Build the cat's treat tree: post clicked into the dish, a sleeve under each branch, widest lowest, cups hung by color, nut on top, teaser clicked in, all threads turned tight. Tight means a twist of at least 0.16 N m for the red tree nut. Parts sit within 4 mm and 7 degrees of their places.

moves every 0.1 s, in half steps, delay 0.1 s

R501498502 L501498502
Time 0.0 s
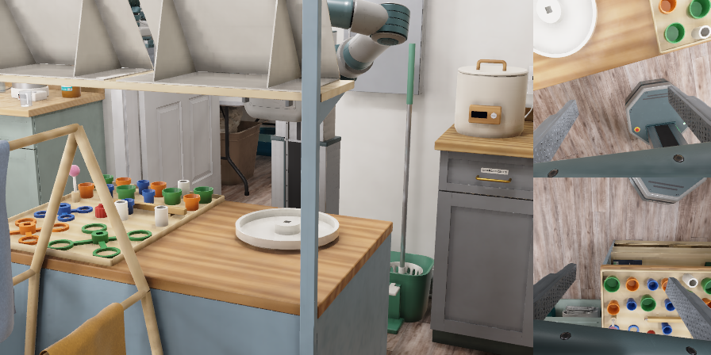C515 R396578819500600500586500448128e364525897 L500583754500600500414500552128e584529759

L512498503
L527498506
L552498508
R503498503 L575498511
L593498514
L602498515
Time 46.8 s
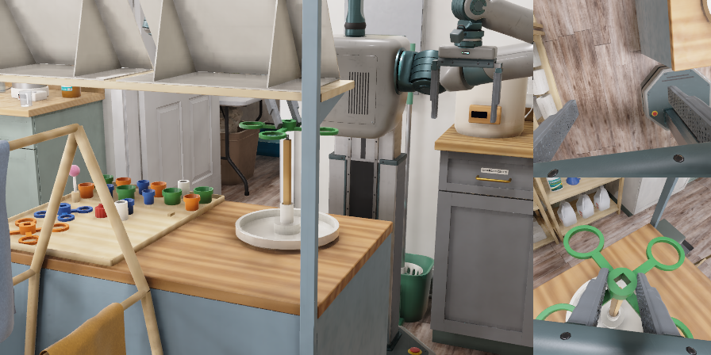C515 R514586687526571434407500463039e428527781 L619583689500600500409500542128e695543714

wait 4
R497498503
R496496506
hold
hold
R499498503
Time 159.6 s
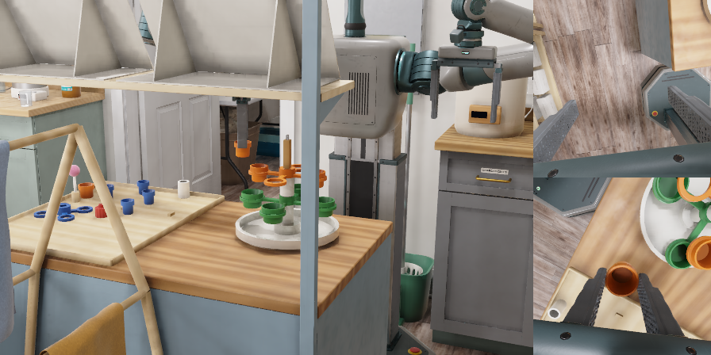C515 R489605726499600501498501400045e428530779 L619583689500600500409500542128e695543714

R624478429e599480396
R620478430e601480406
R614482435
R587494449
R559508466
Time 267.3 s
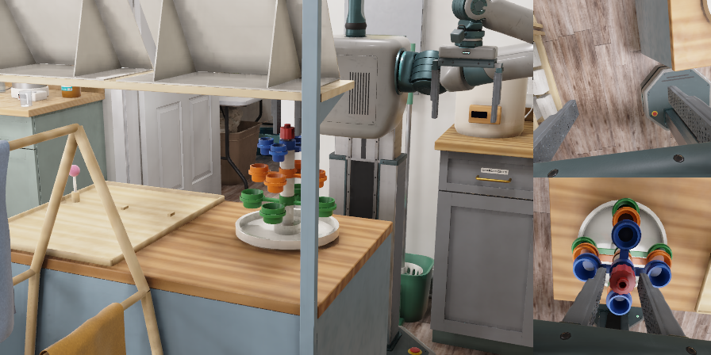C515 R513591690500600501403500526046e463511758 L619583689500600500409500542128e695543714

R500500504500364500500
R502498504500364500500
R499498503500364500500e487540484
R499498503502364499500
R499498503502364499500
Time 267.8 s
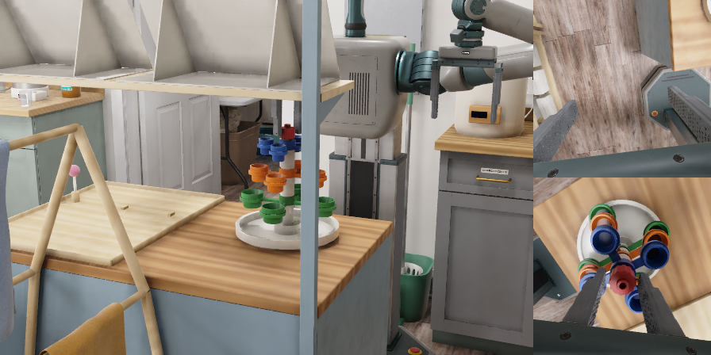C515 R513591690499600501425500434046e459519755 L619583689500600500409500542128e694543714

R500500504502364499500
R497498503500364500500e491534489
R497498503500366500500e494522492
R499498503500368500500e498516494
R500498504500368500500
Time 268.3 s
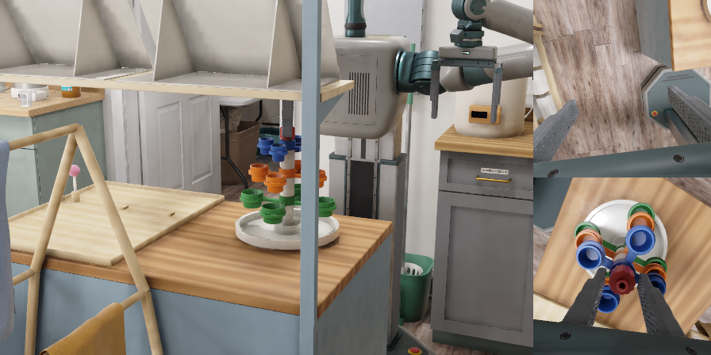C515 R513591690499600500512500401046e456525754 L619582689500600500409500542128e695543714

R500500504500368500500
R499498503502366499500
R499498503502364499500e495530489
R499498503500384500500
R499498503500424500500
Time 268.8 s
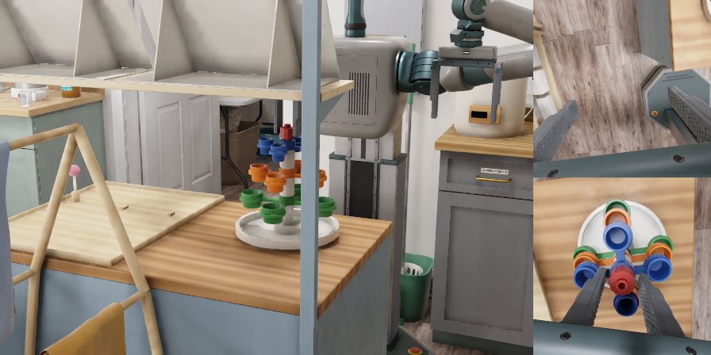C515 R513591690499600500583501445046e455529752 L619582689500600500409500542128e694543714

hold
hold
hold
hold
R500498504500500500460
R500498504500500500460
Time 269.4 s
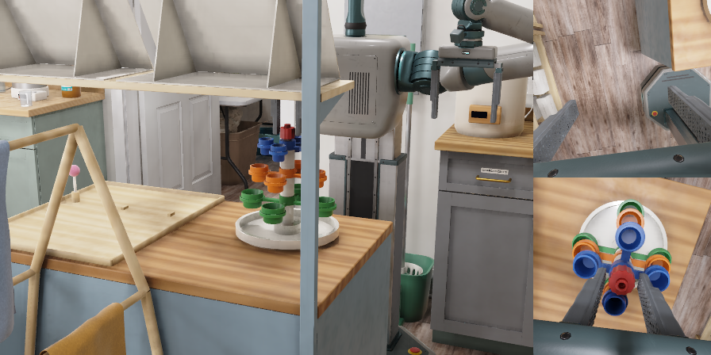C515 R513591690499600500594501466046e455531752 L619583689500600500409500542128e695543714

R500498504500500500460
hold
R499498503500520500500
R499498503500562500500
R499498503498602501500
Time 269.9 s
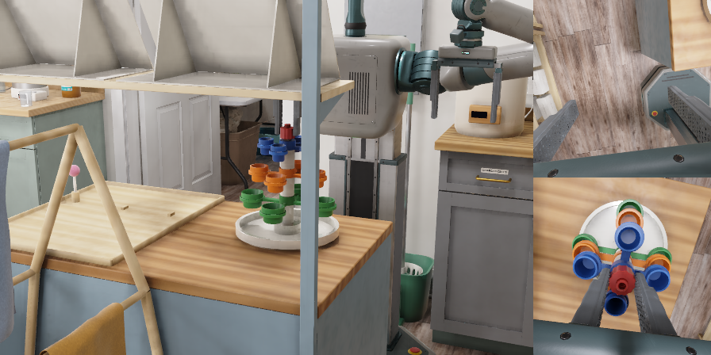C515 R513591690499600500590501455035e455530752 L619583689500600500409500542128e695543714

R499498503498626501500e509474507
R499498503498634501500
R499498503498636501500
R499498503498638501500e512470508
R499498503500638500500
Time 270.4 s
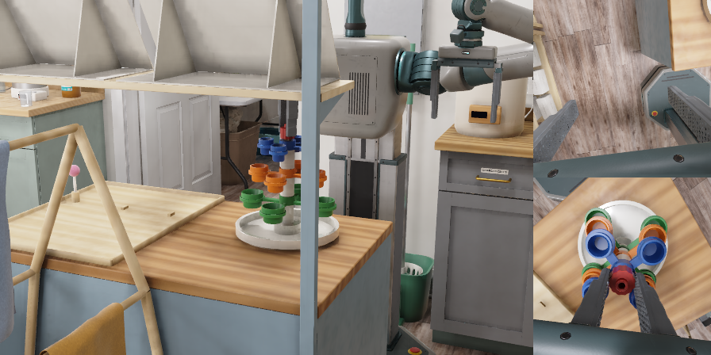C515 R513591690499600500527501404035e456526753 L619583689500600500409500542128e695543714

R497498503500638500500
R497498503498638501500e517464508
R497500503498638501500
R499500503498638501500
R499500503500638500500
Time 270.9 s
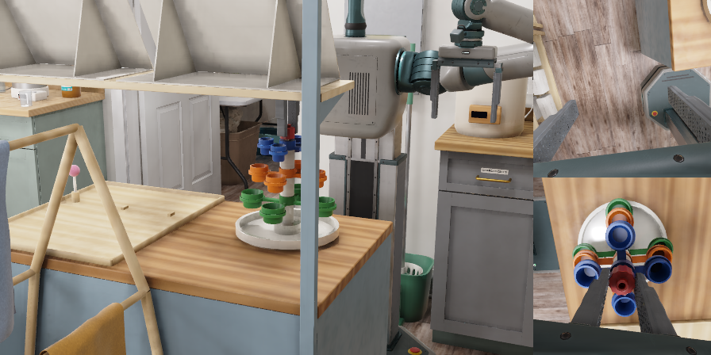C515 R513591690500600501427500432035e459517756 L619582689500600500409500542128e694543714

R499500503500638500500e523464508
R497500503501638502500
R498500505501638502500
R498500505501638502500
R498500505501638502500
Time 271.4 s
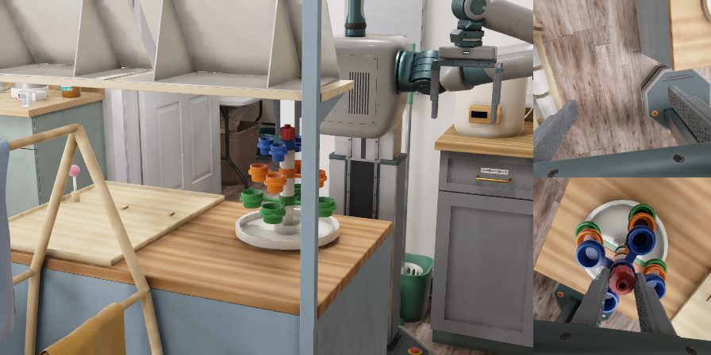C515 R513591690501600501403500524035e463509758 L619583689500600500409500542128e695543714

R500500504501638502500e540458511
R500500504501638502500
R500500504501638502500
R500500504501638502500
R500500504501638502500
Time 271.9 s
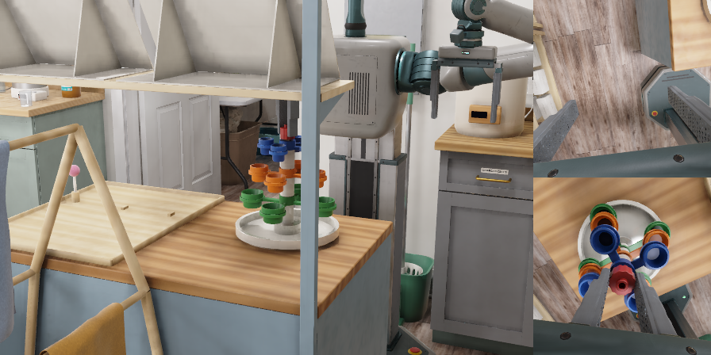C515 R513591690501600500467500595035e471500761 L619583689500600500409500542128e694543714

R500500504500638500500
R500500504500638500500
R500500504500636500500e566464506
R499500503500616500500
R499498503500576500500
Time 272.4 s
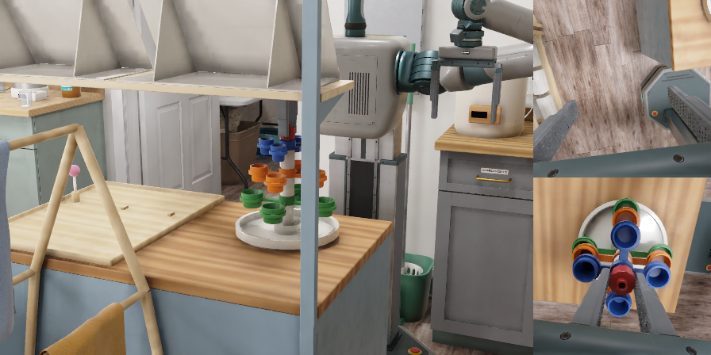C515 R513591690500600499553501585035e480493764 L619583689500600500409500542128e694543714

hold
hold
hold
hold
R500498504500500500511
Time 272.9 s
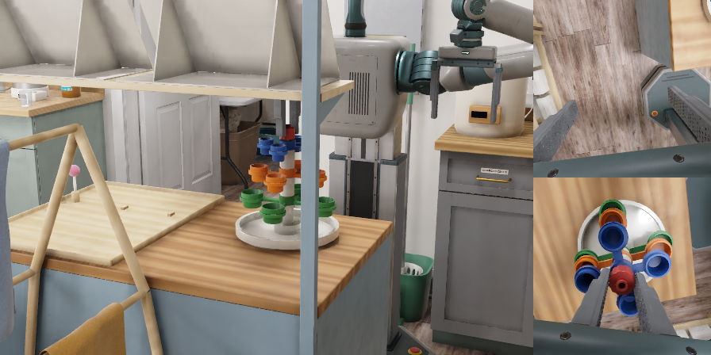C515 R513591690500600499571501570035e485490765 L619583689500600500409500542128e694543714

hold
hold
hold
R497498503500496500500
R497498503500460500500
R499500503500416500500e452536484
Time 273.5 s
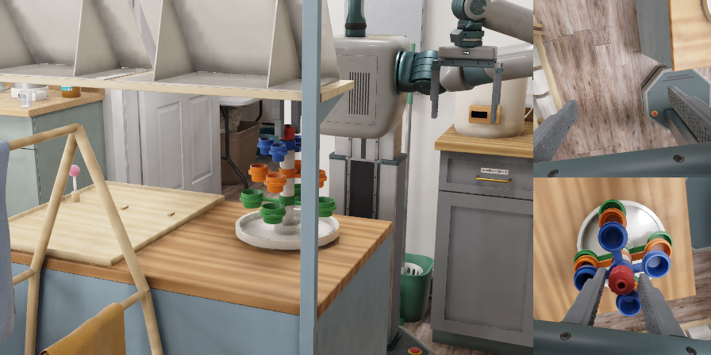C515 R513591690500600499570500571046e485490765 L619583689500600500409500542128e694543714

R499500503500382500500e427554477
R499500503500368500500
R496498502500362500500
R499498503500362500500
R500498504500360500500
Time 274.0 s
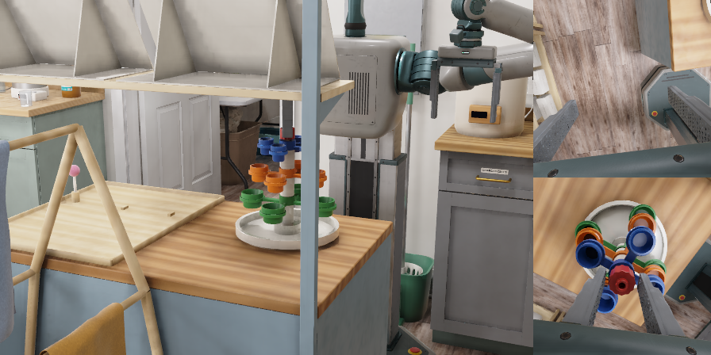C515 R512591690500600500483500598046e471501761 L618583689500600500409500542128e694543714

R500498504500362500500
R497498503500360500500
R497498503500360500500
R499500503500360500500e477546482
R499500503502362499500
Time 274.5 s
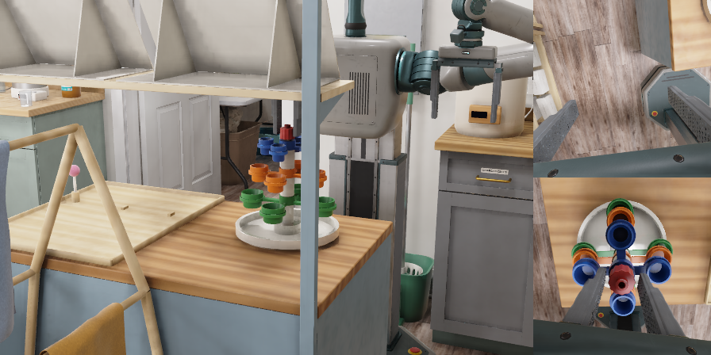C515 R513591690500600501412500547046e464509759 L619583689500600500409500542128e695543714

R501498502502362499500
R499498503500362500500
R497498503500360500500e485540485
R498500505500360500500
R500498504500360500500
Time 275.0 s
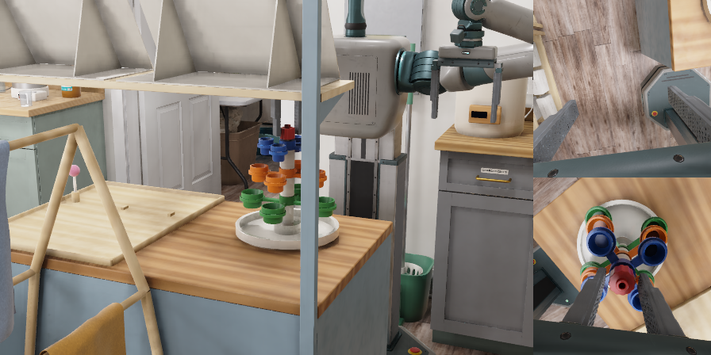C515 R513591690499600501413500451046e459517756 L619583689500600500409500542128e695543714

R500500504502360499500
R499498503502360499500e492538486
R499500503502360499500e493530490
R499498503500362500500e497520493
R499498503500364500500
